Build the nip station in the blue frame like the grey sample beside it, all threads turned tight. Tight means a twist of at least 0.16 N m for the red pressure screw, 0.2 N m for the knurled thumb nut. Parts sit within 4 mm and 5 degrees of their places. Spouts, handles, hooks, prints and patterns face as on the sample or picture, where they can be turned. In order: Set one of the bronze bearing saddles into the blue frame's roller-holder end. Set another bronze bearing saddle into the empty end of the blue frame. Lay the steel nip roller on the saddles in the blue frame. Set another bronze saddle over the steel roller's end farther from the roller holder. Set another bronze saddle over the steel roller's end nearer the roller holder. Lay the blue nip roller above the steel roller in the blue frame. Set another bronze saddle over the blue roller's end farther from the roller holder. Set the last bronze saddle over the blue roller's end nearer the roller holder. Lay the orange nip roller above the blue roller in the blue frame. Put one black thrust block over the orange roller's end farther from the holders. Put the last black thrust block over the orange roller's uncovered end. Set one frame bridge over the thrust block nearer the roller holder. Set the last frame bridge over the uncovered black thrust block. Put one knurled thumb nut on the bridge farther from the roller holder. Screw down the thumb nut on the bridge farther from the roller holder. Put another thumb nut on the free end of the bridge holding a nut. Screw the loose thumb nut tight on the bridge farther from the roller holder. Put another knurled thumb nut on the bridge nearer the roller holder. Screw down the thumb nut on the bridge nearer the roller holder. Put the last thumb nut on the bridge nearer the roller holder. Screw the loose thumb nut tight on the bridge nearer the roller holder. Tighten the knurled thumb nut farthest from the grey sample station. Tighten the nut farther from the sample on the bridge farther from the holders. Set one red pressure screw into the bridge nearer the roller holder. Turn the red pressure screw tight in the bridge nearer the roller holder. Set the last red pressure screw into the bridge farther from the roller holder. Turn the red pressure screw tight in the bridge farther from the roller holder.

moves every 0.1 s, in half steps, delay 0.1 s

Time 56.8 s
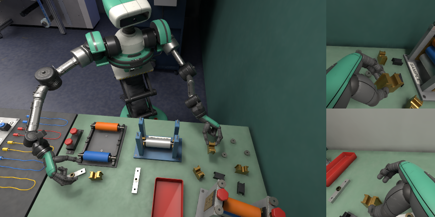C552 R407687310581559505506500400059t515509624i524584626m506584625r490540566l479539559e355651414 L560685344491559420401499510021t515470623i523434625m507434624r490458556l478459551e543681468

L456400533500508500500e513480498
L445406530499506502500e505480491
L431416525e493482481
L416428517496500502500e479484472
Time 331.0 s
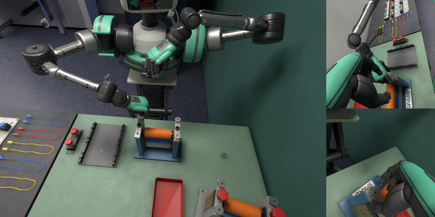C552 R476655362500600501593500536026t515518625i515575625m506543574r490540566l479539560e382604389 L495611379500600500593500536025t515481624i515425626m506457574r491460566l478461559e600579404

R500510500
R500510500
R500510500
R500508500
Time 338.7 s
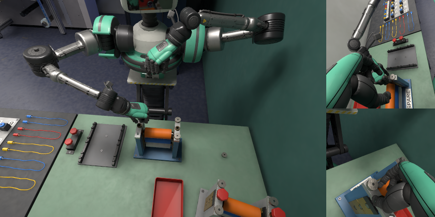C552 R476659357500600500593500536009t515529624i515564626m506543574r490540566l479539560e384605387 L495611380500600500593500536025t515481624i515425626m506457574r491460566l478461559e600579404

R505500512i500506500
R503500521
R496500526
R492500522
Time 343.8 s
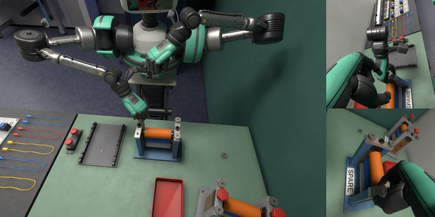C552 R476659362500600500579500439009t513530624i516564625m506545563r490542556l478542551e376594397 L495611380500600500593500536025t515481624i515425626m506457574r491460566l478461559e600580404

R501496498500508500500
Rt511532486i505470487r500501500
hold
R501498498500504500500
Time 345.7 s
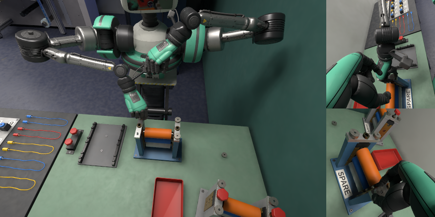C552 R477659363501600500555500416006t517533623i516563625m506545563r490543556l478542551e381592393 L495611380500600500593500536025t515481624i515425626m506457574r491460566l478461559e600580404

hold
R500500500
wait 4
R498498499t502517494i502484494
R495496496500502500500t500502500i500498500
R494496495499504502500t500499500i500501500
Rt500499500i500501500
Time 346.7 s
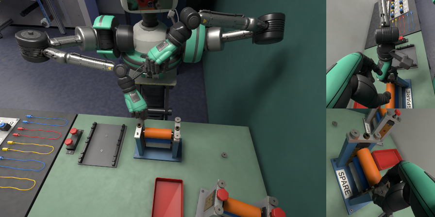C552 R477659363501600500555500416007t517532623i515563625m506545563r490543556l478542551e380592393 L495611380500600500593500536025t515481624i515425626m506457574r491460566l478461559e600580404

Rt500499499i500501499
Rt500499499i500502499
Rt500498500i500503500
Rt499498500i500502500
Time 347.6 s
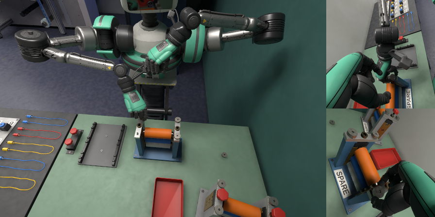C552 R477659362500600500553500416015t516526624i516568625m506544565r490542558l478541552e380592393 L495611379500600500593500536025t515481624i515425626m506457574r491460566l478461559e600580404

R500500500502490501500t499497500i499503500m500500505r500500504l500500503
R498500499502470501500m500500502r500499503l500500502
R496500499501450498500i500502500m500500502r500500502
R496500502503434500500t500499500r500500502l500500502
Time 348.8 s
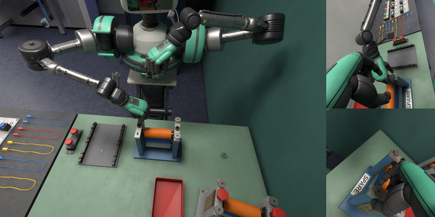C552 R476659362500600501600500504020t515522624i515571626m507544574r490540566l479539559e377603393 L495612379500600500593500536025t515481624i515425626m506457574r491460566l478461559e600580404

hold
R500502500i500497500
R498502499499502502500t500506501i500491500
R498502499t500511500i501487500
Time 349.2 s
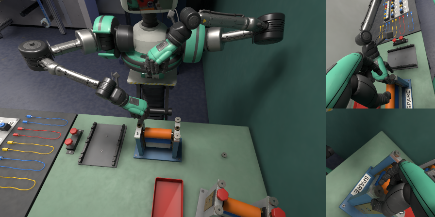C552 R476659362500600500600500505020t515522624i515571626m507544574r490540566l479539559e377603393 L495611380500600500593500536025t515481624i515425626m506457574r491460566l478461559e600580404

R500500500500504500500t500512500i501488500
R499500502500506500500t500503499i501494498
R497502500500508500500t502514495i503483493m500500498r500501498l500500499
R497502500500514500500t503526490i505471487m500500497r500500497l500500497
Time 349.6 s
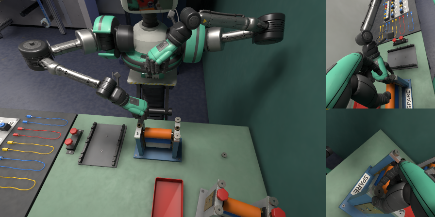C552 R476659362500600500600500502012t514528625i515565627m507544575r490540566l479539559e377603394 L495611380500600500593500536025t515481624i515425626m506457574r491460566l478461559e600580404

R497500500500520500500t504532487i506466484m500500497l501500497
R499498502500514500500t505531487m500500497r500500497
Rt506531487i505466484m500500497r500500497l501501498
Rt507531487m500500497r500500497l500500498
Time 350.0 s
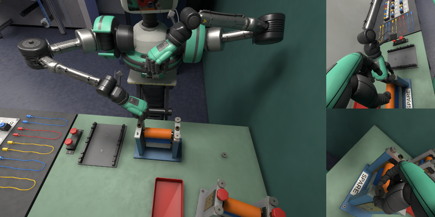C552 R476659362500600500600500491010t513530624i516564626m507544571r490540563l479539557e376602395 L495611380500600500593500536025t515481624i515425626m506457574r491460566l478461559e600580404

Rt507531487m500500497r500500497l500500498
R498498499500502500500m500500497r500500497l500500498
R498498499499514502500
R500498497499528502500m500500497r500501498l500501498e496482507
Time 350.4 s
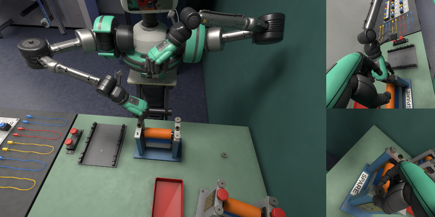C552 R476659362500600500600500491009t514530624i516564626m507544568r490540560l479539554e376602395 L495611379500600500593500536025t515481624i515425626m506457574r491460566l478461559e600580404

R500498497500534500500
R500498497498532499500m500500497r499501498
R498498496498520499500
Rm500501498r499501499l500501499
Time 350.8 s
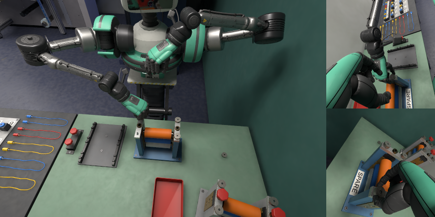C552 R476659363500600500595500470008t514530624i516563625m507544564r490541557l479541552e375599397 L495611380500600500593500536025t515481624i515425626m506457574r491460566l478461559e600579404

hold
R498498493499502502500
Rt508531487i505468485r500502499
hold
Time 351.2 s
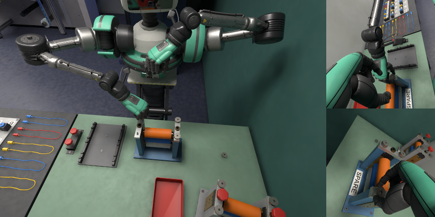C552 R476659363500600500595500467009t513530624i516563625m507545562r490542556l478542551e375599397 L495611380500600500593500536025t515481624i515425626m506457574r491460566l478461559e600579404

R498500499500500500500
hold
hold
hold
R498500499500500500500
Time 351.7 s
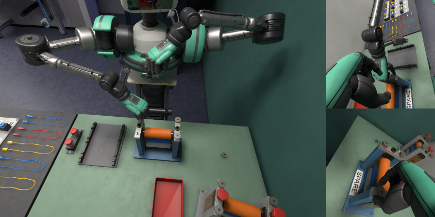C552 R477659363500600500595500468008t514531624i517561625m507545562r490543556l478542551e375599397 L495611380500600500593500536025t515481624i515425626m506457574r491460566l478461559e600579404

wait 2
Rt508531486i505470486
Rt508530488i504471487
R498498496t504515495i502486495
R497498492499504502500t499500500i501500500
R497498492t499499500i500501500
Rt499498500i499501500
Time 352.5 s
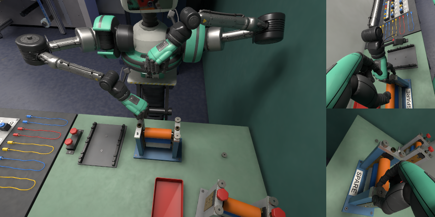C552 R476659363500600500594500467010t516529624i517563626m507545562r490543556l478542551e375599397 L495611380500600500593500536025t515481624i515425626m506457574r491460566l478461559e600579404

Rt499498500i499501500
Rt499497500i499502500
Rt499496500i499503499m500499505r500499502l501498502
Rt500497500i499503499m500499506r500498506l501498506
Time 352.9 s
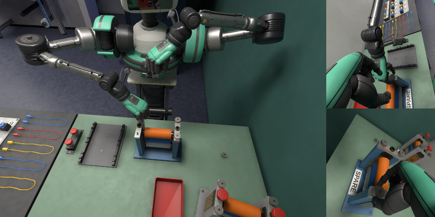C552 R476659362500600500594500467014t515526624i516567626m507545562r490543556l478541551e375599397 L495611379500600500593500536025t515481624i515425626m506457574r491460566l478461559e600579404

Ri499503499m500500506r500499504l500499504
Ri499501500m499500506r500497504l500499503
Rm499500505r500498504l500500502
Rm500500502
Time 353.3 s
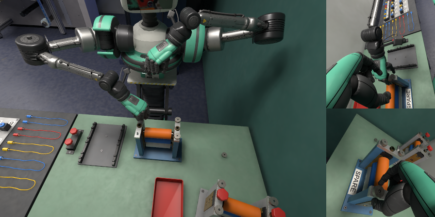C552 R476659362500600500594500467018t515524624i515570625m506544571r490540562l478539556e375598397 L495611380500600500593500536025t515481624i515425626m506457574r491460566l478461559e600579404

Rt500501500m500500502l501500502
Rm500500502r500500502
Rr500501501l500500502
Rt500498501i500502501m500500502
Rt500490502i500512502m499501514
Rt500477502i502523502m499511534r500500501
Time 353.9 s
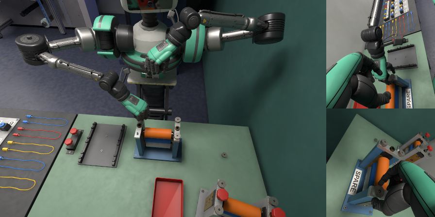C552 R476659362500600500594500467017t515524624i515570626m506544574r490540565l478539559e375598397 L495611379500600500593500536025t515481624i515425626m506457574r491460566l478461559e600579404

Rt501471500i505529499m499541547
Rt501473497i505521497m500553536
Ri503513497m501545517
Rt500492498i504506498m501533504
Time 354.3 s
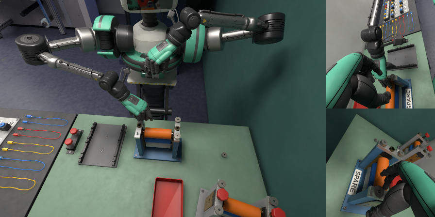C552 R476659362500600500594500467076t515496625i519599626m505574621r490540566l478539559e375598397 L495611379500600500593500536025t515481624i515425626m506457574r491460566l478461559e600579404

hold
Ri503499500m501502499
Rt500505501i501492501m500491500
R496500499t500511501i501487501m500488500
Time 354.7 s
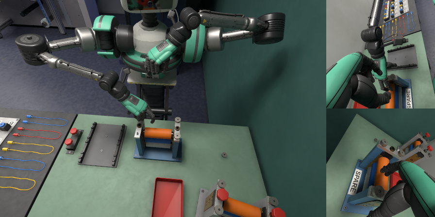C552 R476659362500600500594500467096t515488623i523605624m506605625r490540566l478539560e375599397 L495611379500600500593500536025t515481624i515425626m506457574r491460566l478461559e600579404

Rt500512501i500487500m500488500
Rt500513500i500488500m500488500
Rt499512500i500488500m500488500
Rt499513500i500487500m500488500
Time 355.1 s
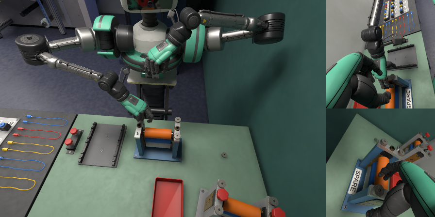C552 R475659362500600500594500467073t516501624i524589625m506590625r490540566l478539560e375599397 L495611379500600500593500536025t515481624i515425626m506457574r491460566l478461559e600579404

Rt500512500i500488500m500488500
Rt500511500i500488500m500488500
Rt500510500i500488500m500488500
Rt500510500i500488500m500488500
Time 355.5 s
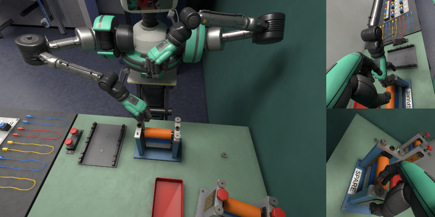C552 R476659362500600500594500467043t515516624i524573625m506574625r490540566l478539560e375599397 L495611379500600500593500536025t515481624i515425626m506457574r491460566l478461559e600579404

Rt500510500i500488500m500487500
Rt500511500i500499500m500495500
Rt500511500m500501499
Rt500502499i499494499m500495498
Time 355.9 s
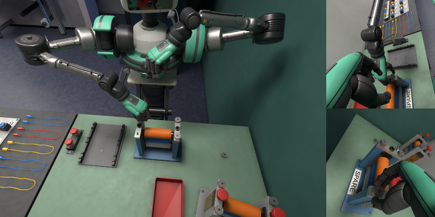C552 R476659362500600500594500467021t515528625i524563626m506564627r490540566l478539560e375599397 L495611379500600500593500536025t515481624i515425626m506457574r491460566l478461559e600579404

Rt502513495i498486496m500488495r500501498l501500498
Rt503524490i497479493m499480492r500500497
Rt503529487i496479491m499479490l501500497
Ri496481492m499481491r500500497
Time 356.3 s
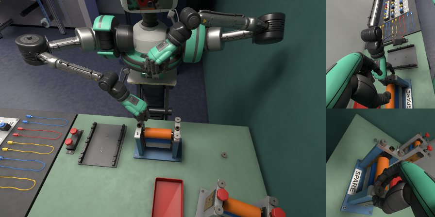C552 R476659362500600500594500467018t515530624i524562626m507563626r490540564l479539558e375599397 L495612379500600500593500536025t515481624i515425626m506457574r491460566l478461559e600579404

Rt503530487i497482493r500500497l501500498
Rr500500497l501500498
Rr500500497l500500498
hold
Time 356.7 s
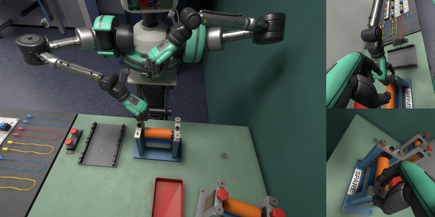C552 R476659362500600500594500467017t515530624i525560625m508563626r490540561l479539555e375599397 L495611379500600500593500536025t515481624i515425626m506457574r491460566l478461559e600579404

Rr500501497l500500498
hold
hold
Rr499501498l500501499
hold
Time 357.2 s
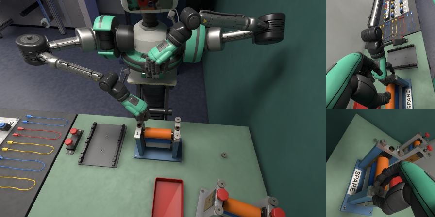C552 R476659362500600500594500466017t516530624i526560625m508563626r490541557l479540552e375599397 L495612379500600500593500536025t515481624i515425626m506457574r491460566l478461559e600579404

hold
Rr500502499l500501499
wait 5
R496500502500504500500
R496498502500510500500
R497498503500520500500t504530487
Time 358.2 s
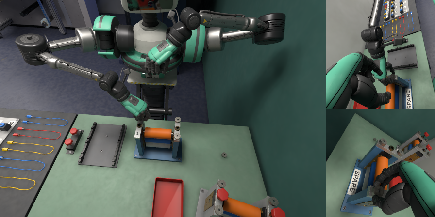C552 R476659361500600500593500464017t516530624i526560625m508563626r490543556l478541551e375599397 L495612379500600500593500536025t515481624i515425626m506457574r491460566l478461559e600579404

R497500503500528500500
R497498503500530500500
R497498503502532501500
R497498500500534500500
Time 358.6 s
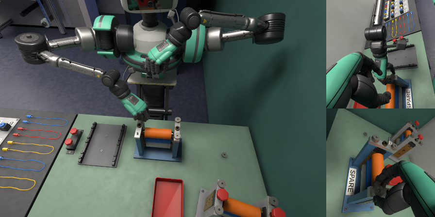C552 R476659362500600500585499447016t513531623i527560625m508563626r490543556l478541551e375598397 L495612379500600500593500536025t515481624i515425626m506457574r491460566l478461559e600579404

R497498500500534500500t509529488m497480491e507488495
R497498500500532500500
R498498499499532502500t512529488
R497498497499534502500
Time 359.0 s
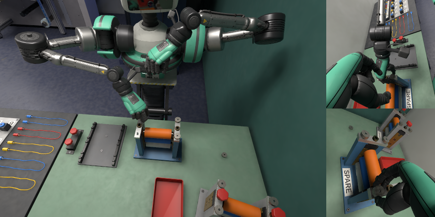C552 R476659362501600500570500429015t509531623i527559625m506563626r490543556l478541551e376596396 L495611380500600500593500536025t515481624i515425626m506457574r491460566l478461559e600579404

R497498497500534500500t515529488
R497498497500530500500
R497500500500496500500t518529487
hold
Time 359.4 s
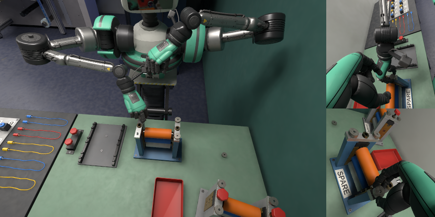C552 R476659362500600500556499417014t507531623i527557625m506563626r490543556l478541551e379596393 L495611380500600500593500536025t515481624i515425626m506457574r491460566l478461559e600579404

Rt520530487
R498500499i494484493m499480490
hold
Rt513525491i494486494m499484493
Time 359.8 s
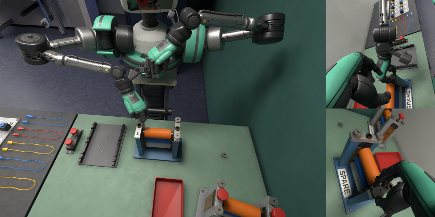C552 R476659362501600500561499421014t509531623i527558625m506563626r490543556l478541551e378596394 L495611379500600500593500536025t515481624i515425626m506457574r491460566l478461559e600579404

Rt507510498i498495498m499493498
Rt500499500i501500500m500501500
Rt501499500i501501500
Rt501499500i500502500m500502500
Rt501498500i500503500m500502500
Rt502496500i500506500m500505500r500500501l500500501
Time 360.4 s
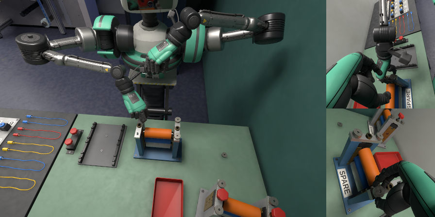C552 R476659362501600500561499421019t508529623i527560625m506565626r490543556l478541551e378596394 L495611380500600500593500536025t515481624i515425626m506457574r491460566l478461559e600579404

Rt505490500i500513499m500510499r500498504
Rt505492501i497514499m500511499r500499503l501498505
Rt504496501i497508500r500498506l501499503
Ri497501501m500501500r500500504l501498504
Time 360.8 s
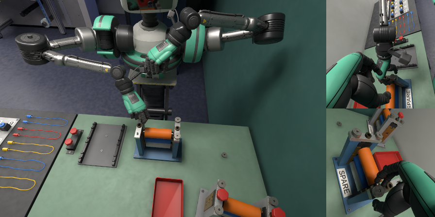C552 R476659362501600500560500420037t512521623i527572625m506574625r490542559l478541553e378596394 L495611379500600500593500536025t515481624i515425626m506457574r491460566l478461559e600579404

Rm500497501r500500504l501498503
R500496500t501500500m500497500r500500502l501499503
R500492500m500498500r500500502l500500502
R500488500r500500502
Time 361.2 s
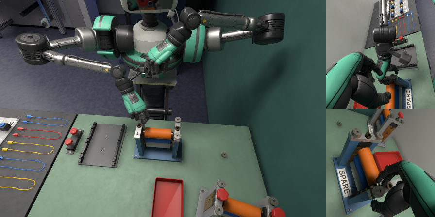C552 R476659362501600500560500420038t514520624i524573626m506574625r490541564l479538558e378596394 L495611379500600500593500536025t515481624i515425626m506457574r491460566l478461559e600579404

R497476500l500500501
R487464500500498500500r500499501
R457464497500490500500r500499501
R424474493500480500500
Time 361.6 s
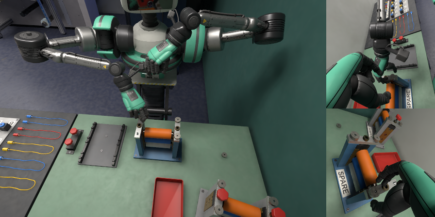C552 R476655362501600500561500420038t515520624i524573626m506574625r490541565l479539559e376594396 L495611379500600500593500536025t515481624i515425626m506457574r491460566l478461559e600579404

R404494491502476501500
R399512492503476500500
R403532490501476498500
R410548491500478500500
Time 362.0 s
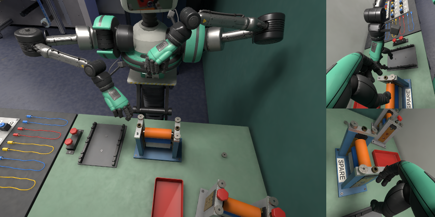C552 R459652361500600500571500430038t515520624i524573626m506574625r490540566l479538559e364601415 L495611380500600500593500536025t515481624i515425626m506457574r491460566l478461559e600580404

R416560493500478503500
R420564492500478503500
R429560494502482501500
R440554496500486500500
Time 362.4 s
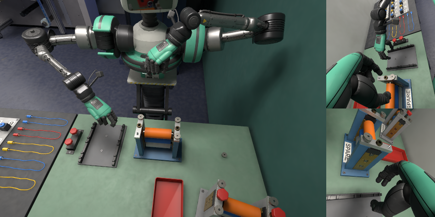C552 R438664359501600500583500444038t515520624i524573626m506574625r490540566l479538559e359609430 L495611379500600500593500536025t515481624i515425626m506457574r491460566l478461559e600580404

R457540497499490502500
R474524499499492502500
R489510498
hold
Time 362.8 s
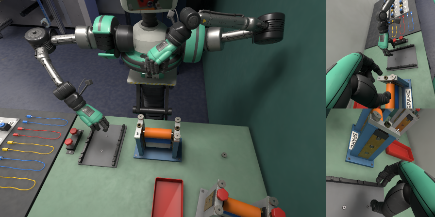C552 R428673358500600500587500451038t515520624i524573626m506574625r490540566l479538559e358611434 L495611379500600500593500536025t515481624i515425626m506457574r491460566l478461559e600579404

hold
hold
R500500500 L504502493500496500500t500501501i500499500
L513506482500490500500
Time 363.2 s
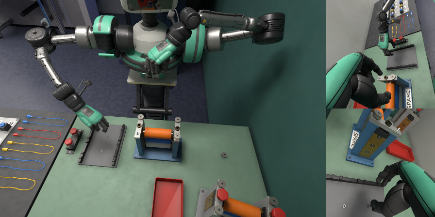C552 R427674358500600500587500451038t515520624i524573626m506574625r490540566l479538559e358611434 L495612379500600500593500537025t515481624i515425626m506457574r491460566l478461559e600579404

L522512466500482500500t500501500
L532518451500474500500
L541524437500468500500
L545526430500464500500
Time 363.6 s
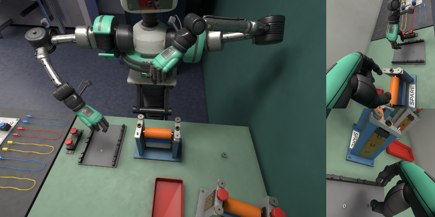C552 R427674358500600500587500451038t515520624i524573626m506574625r490540566l479538559e358611434 L500615371500600500586500551026t515482624i515424626m506457574r491460566l478461559e602582405

L546526429500462500500
L544526427498462499500
L544526427498462499500e505516497
L546526429498462499500
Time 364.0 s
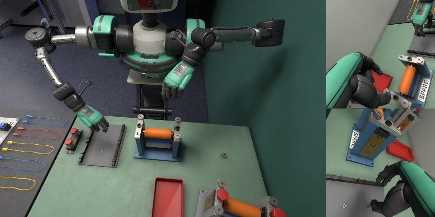C552 R427674358500600500587500451038t515520624i524573626m506574625r490540566l479538559e358611434 L510621355500600500569500573026t515482624i515424626m506457574r491460566l478461559e604585407

L547528427498462499500
L546528426500462500500
L544526427500462500500
L544526427498462499500
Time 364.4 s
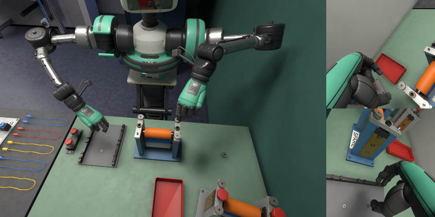C552 R427674358500600500587500451038t515520624i524573626m506574625r490540566l479538559e358611434 L520626339499600501546500589027t515482624i515424626m506457574r491460566l478461559e604588406

L546526429498462499500
L545526430498464499500e488504477
L541524435498466499500
L534522442500470500500
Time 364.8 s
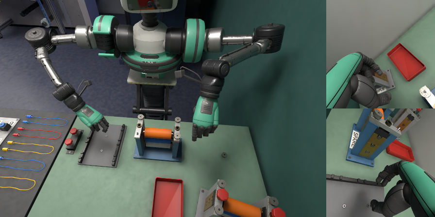C552 R427674358500600500587500451038t515520624i524573626m506574625r490540566l479538559e358611434 L528631325500600500523500597027t515482624i515424626m506457574r491460566l478461559e602587402

L524514460498478499500
L515508476498488499500
L506502490
L503500497500498500500
